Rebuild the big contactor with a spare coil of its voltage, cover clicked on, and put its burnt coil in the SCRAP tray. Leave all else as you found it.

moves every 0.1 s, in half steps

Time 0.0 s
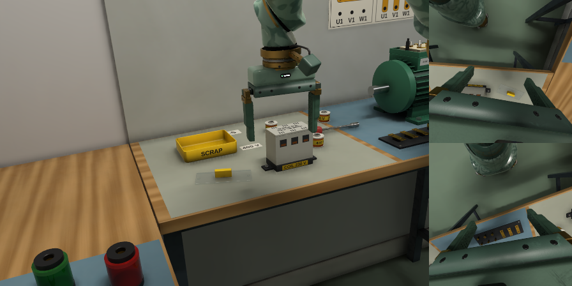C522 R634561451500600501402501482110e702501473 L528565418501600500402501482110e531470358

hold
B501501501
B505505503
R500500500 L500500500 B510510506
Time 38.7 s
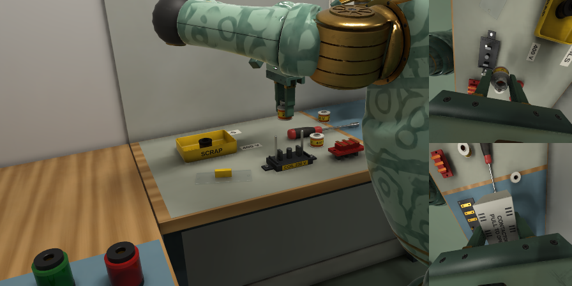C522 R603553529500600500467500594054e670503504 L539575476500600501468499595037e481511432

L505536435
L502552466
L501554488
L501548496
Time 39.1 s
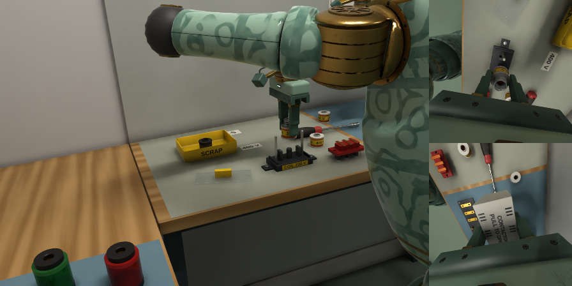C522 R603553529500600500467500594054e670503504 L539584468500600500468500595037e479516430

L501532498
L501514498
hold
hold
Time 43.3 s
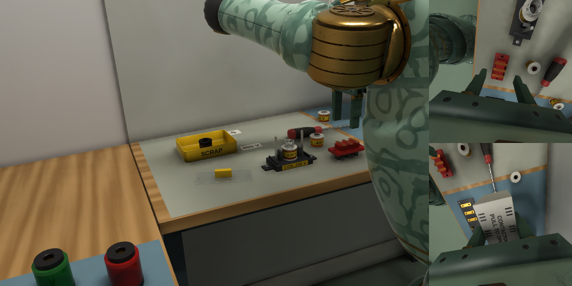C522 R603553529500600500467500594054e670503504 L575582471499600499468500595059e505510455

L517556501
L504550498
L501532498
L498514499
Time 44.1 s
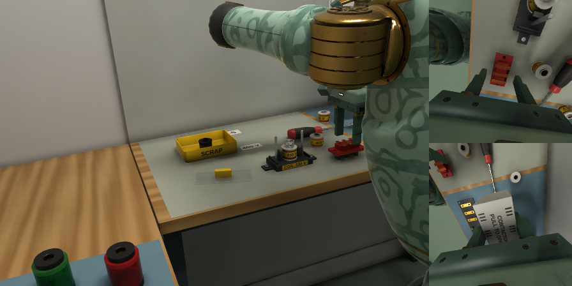C522 R603553529500600500467500594054e670503504 L576591471500600500468500595059e507517458

L501540498
L500546500
L500540500
L498524499
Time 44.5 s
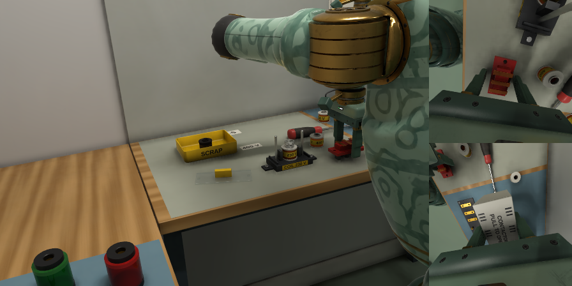C522 R603553529500600500467500594054e670503504 L576601471499600500468500595059e508523458

hold
hold
L501498498
L501498498500500500476
hold
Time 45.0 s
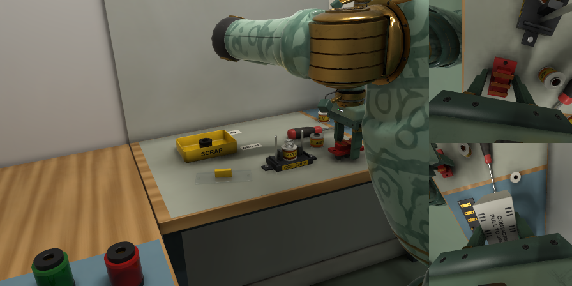C522 R603553529500600500467500594054e670503504 L576601471499600500468500595039e508524458

hold
hold
L500496500
L500474500
L500450500
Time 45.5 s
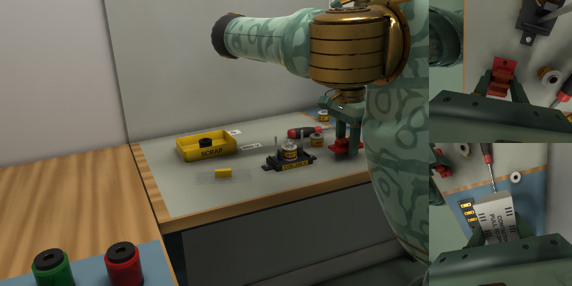C522 R603553529500600500467500594054e670503504 L576598471499600500468500595039e508523458

L501430498
L500418497
L488414499
L470420496
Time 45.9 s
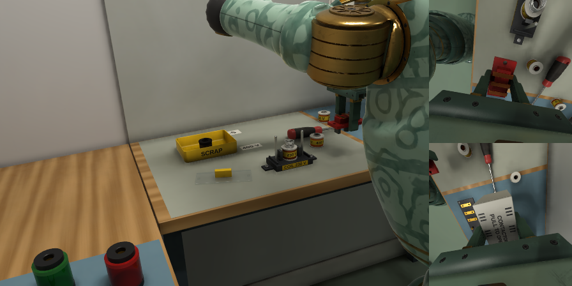C522 R603553529500600500467500594054e670503504 L574581471499600501468499595039e506511456

L438438492
L409460489
L392476489
L389484486
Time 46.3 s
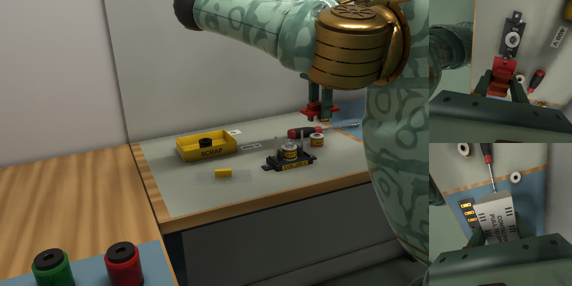C522 R603553529500600500467500594054e670503504 L555574469500600501468499595039e492505443

L396498487
L410512488
L442532493
L474544497
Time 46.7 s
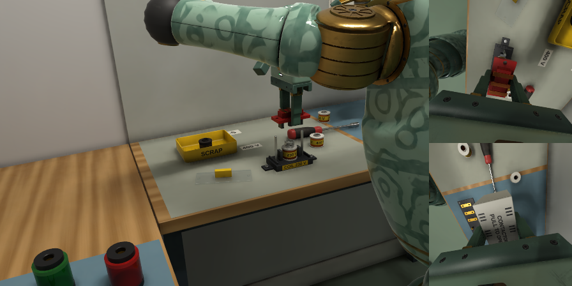C522 R603553529500600500467500594054e670503504 L540577467500600500468500595039e480510429

L493546499
L498538499
L500522497
hold
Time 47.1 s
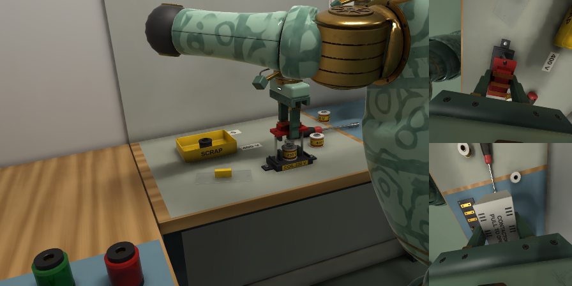C522 R603553529500600500467500594054e670503504 L539584467499600500468499595039e479515430

hold
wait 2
L500500500
L501504498
L501506498
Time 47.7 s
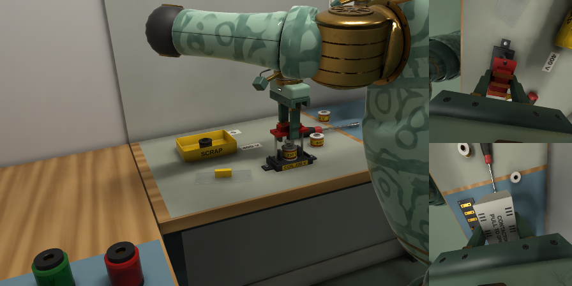C522 R603553529500600500467500594054e670503504 L539585467499600500468499595039e479515430

L501508498
L500510500
L501510498
L501508498
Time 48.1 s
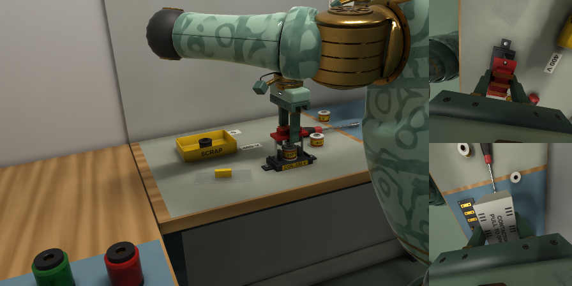C522 R603553529500600500467500594054e670503504 L539587467499600500468500595039e479517430

L501508498
L498508499
L500510497
L501510498
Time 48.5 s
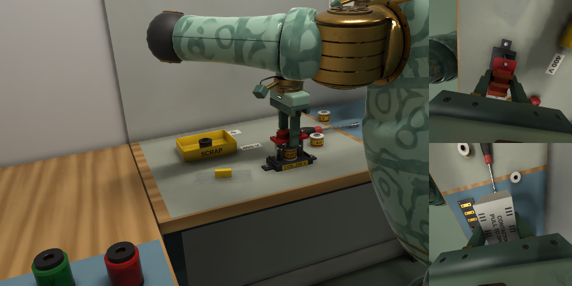C522 R603553529500600500467500594054e670503504 L539590467499600500468499595039e479518430

L501506498e498514499
Le500512497
hold
hold
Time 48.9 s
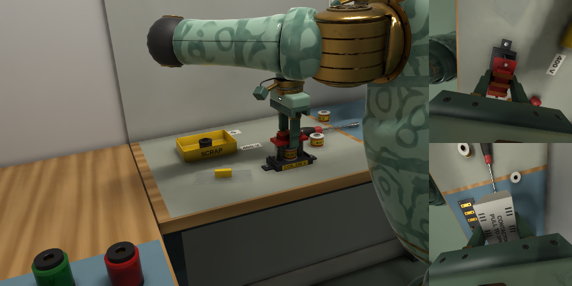C522 R603553529500600500467500594054e670502504 L539590467499600501468499595039e479520430

hold
hold
L500500500500500500520
hold
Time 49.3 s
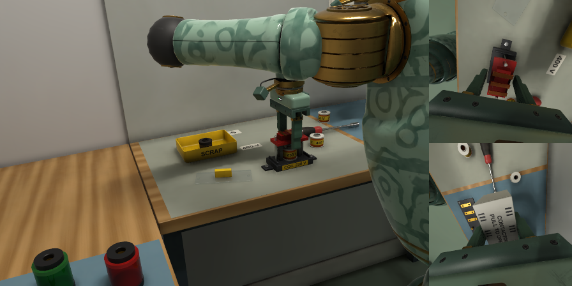C522 R603553529500600500467500594054e670502504 L539590467499600500468499595060e479520430

hold
L501498498
R498500496 L501494498
R484502482 L501476498
R464506464 L498454499
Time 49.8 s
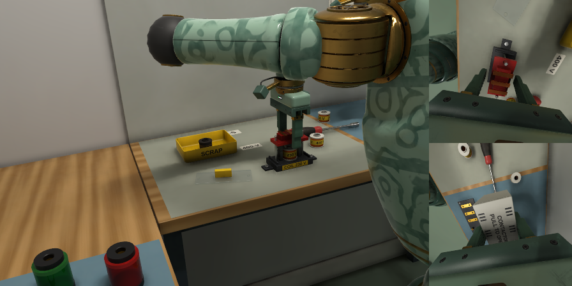C522 R602553528500600500467500594054e670503504 L539588467499600500468500595059e479519430

R445512444 L491434498
R432516431 L481428498
R425516423 L451440497
R424516422 L421460496
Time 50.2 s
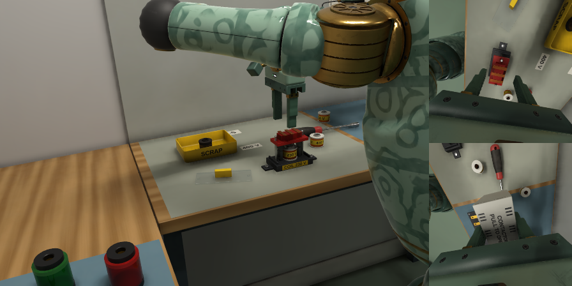C522 R588557515500600500467500594054e659504505 L535575467499600501468499595059e477511424

R421518420 L403476494498500499500
R420518421 L395486494
R421518422 L393490494
R424516422e418520484 L393492494
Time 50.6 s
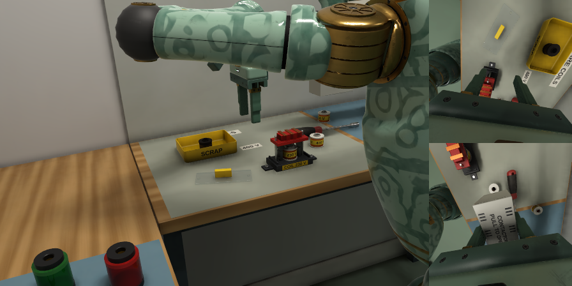C522 R571561499500600500467500594054e643507504 L513571467500600500468500595059e471513408

R422516421 L393492494
R422518421 L393492494
R424518422 L398492493
R424518422499502502500 L407492495
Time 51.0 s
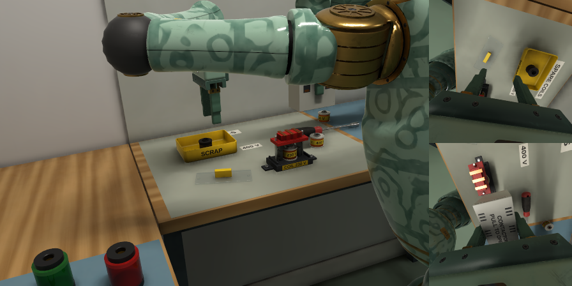C522 R555565483500600500467500594054e625510498 L491570466500600500468500595059e468516397

R424518425 L427492496
R432520434500500500500 L451494497
R455524454 L476498499
R476528476
